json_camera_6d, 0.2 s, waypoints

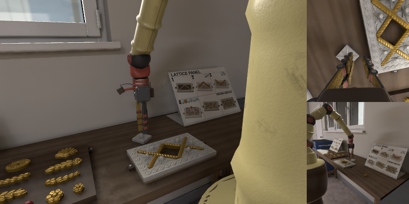R -39 106 685, 5 96 26, 24 24 -94, 28. Base. Camera 1160, -5 -96 -27
{"arm": {"position": [-0.039, 0.106, 0.685], "rotation": [0.968, -0.112, 0.223, 0.245, 0.244, -0.938], "gripper": 0.028}, "base": [0.000, 0.000, 0.000]}

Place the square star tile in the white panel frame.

{"arm": {"position": [-0.051, 0.109, 0.718], "rotation": [0.971, -0.112, 0.213, 0.235, 0.253, -0.938], "gripper": 0.028}, "base": [0.000, 0.000, 0.000]}
